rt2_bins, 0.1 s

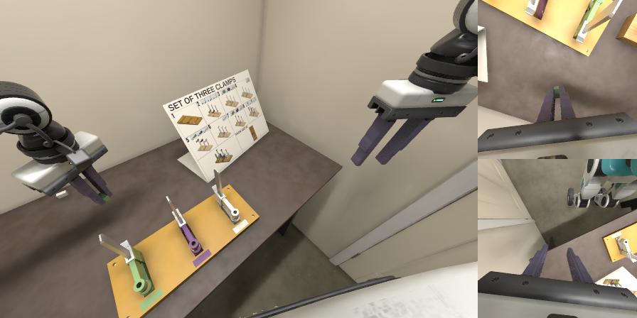R 337 -370 1069, 1 0 -100, 15 99 0, 50. L 453 282 959, 6 11 -99, -87 50 0, 12. Base. Camera 146 -18 1337, 68 -16 -72, -22 -97 0

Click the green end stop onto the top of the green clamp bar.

0 128 128 128 128 128 128 156 128 128 128 128 128 128 255 128 128 128
